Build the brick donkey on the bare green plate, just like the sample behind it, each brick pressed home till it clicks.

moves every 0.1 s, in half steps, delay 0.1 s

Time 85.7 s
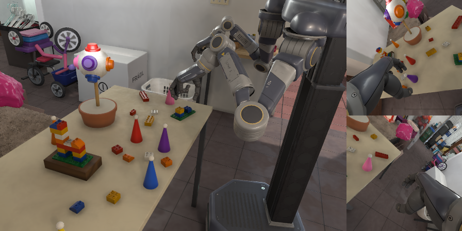C529 R546615624500600500404500527056t515511624i524582625m507582625r490540566l478539559e633611619 L518610489501600499600499492055t515488624i524418625m506418625r490460566l478461560e563594420

L466520447500478500500
L457524432500472502500e533508482
L450528424500468502500e531506482
L449530420500466500500e527508489
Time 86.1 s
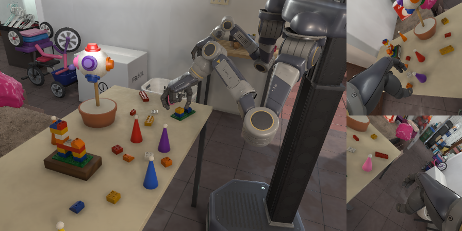C529 R546615624500600500404500527056t515511624i524582625m507582625r490540566l478539559e632611619 L508616475501600500599499513055t515488624i524418625m506418625r490460566l478461560e570596416

L447530418500466500500e519508493
L447530418498466502500e513504496
L447530420498466502500e508504499
L447530420500466502500e500502502
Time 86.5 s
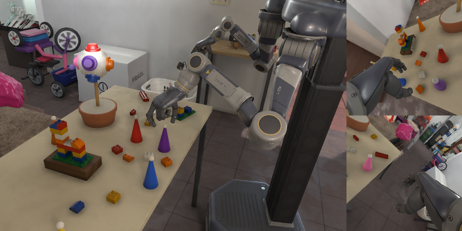C529 R546615624500600500404500527056t515511624i524582625m507582625r490540566l478539559e633611619 L494624455501600500591499541055t515488624i524418625m506418625r490460566l478461560e573597415

L449532420500466500500e494500503
L447530420500466500500e487496504
L447528420498468502500e481494507
L447530420498466502500e477492508
